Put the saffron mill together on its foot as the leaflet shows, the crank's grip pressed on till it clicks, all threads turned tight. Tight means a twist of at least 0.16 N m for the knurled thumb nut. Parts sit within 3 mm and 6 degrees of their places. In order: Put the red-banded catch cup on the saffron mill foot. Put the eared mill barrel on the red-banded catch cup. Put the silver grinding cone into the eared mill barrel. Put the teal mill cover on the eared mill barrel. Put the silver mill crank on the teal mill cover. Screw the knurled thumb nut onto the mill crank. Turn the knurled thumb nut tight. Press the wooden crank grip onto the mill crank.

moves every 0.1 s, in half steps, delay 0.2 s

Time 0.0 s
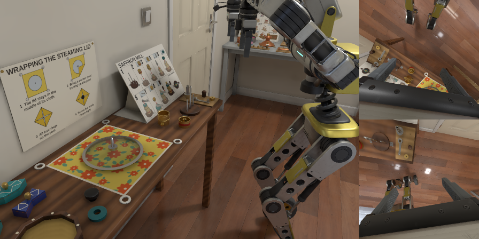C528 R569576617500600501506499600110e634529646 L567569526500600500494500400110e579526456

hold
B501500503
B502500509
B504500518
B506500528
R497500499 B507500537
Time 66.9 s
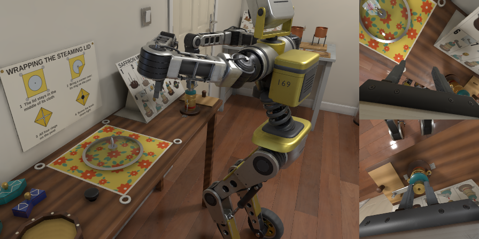C528 R518623570500600500433500426027e573573616 L482610517483598502513500599066e486554444

R500498500498610501500
R500498500500608500500
R500498500500608500500e500498500
R500498500497610499500
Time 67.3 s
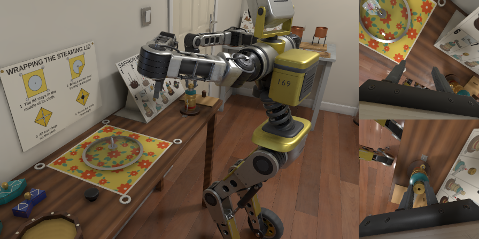C528 R518623570500600500400500498027e573574616 L482610517483598502513500599066e486554444

R500498500500610500500
R500498500500608500500
R500498500497608499500e500500500
R500498500500608500500
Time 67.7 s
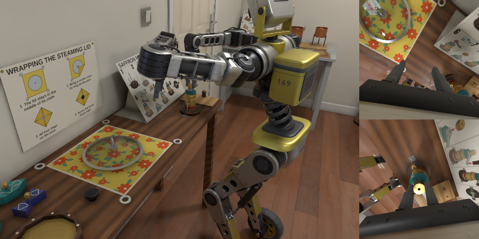C528 R518623570500600500431499572027e573575616 L482610517483598502513500599066e486554444

R500498500500608500500
R500498500498610501500
R500498500498610501500e500502500
R500498500498608501500
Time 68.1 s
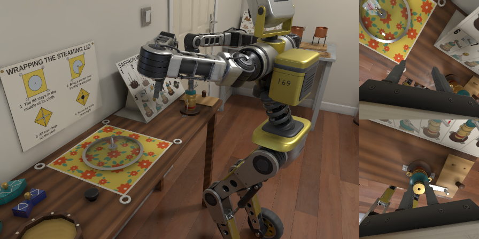C528 R518623570500600500504500600027e573576616 L482610517483598502513500599066e486554444

R500498500498608501500
R500498500498610501500
R500498500498610501500e500500500
R500498500498608501500
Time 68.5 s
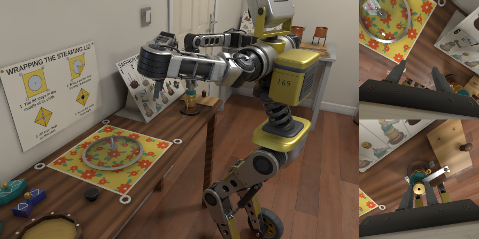C528 R518623570500600501576500565027e573577616 L482610517483598502513500599066e486554444

R500498500498608501500
R500498500498604501500
R500498500500580500500
R500498500500550500510
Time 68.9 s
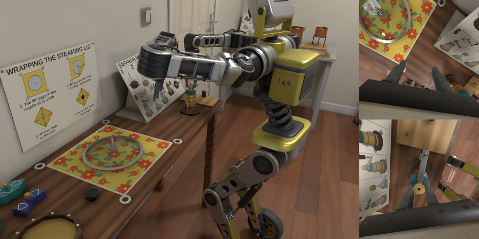C528 R518623570500600500599500488027e573578616 L482610517483598502513500599066e486554444

R500498500500524500509
hold
hold
hold
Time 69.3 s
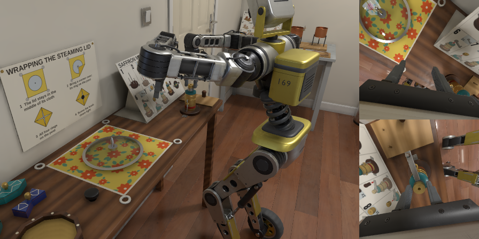C528 R518623570500600500586500448036e573579616 L482610517483598502513500599066e486554444

R500500500
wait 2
R500500500500484500500
R500502500500464500500e501492502
R500502500500436500500
R500500500500412500500
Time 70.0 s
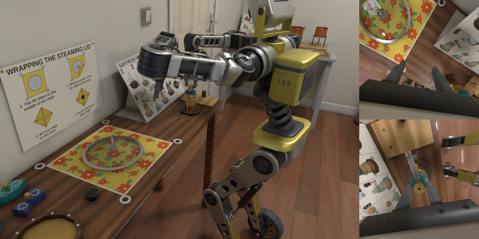C528 R518623570500600500588500452036e572579616 L482610517483598502513500599066e486554444

R500500500500400500500
R500500500500396500500
R500500500500396500500e501490502
R500500500500396500500
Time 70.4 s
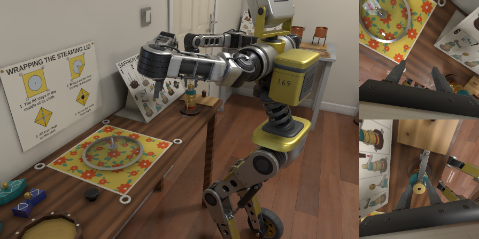C528 R518623570500600500599500511036e573577616 L482610517483598502513500599066e486554444

R500500500500396500500
R500500500500396500500
R500500500500396500500
R500500500500396500500
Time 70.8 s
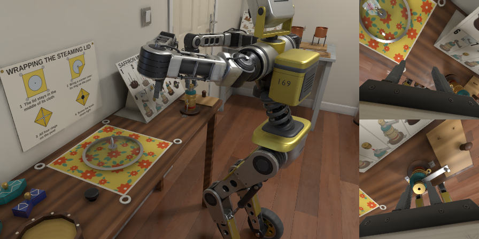C528 R518623570500600500563500578036e573576616 L482610517483598502513500599066e486554444

R500500500500398500500e501488502
R500500500501398502500
R500500500501396502500
R500500500500396500500
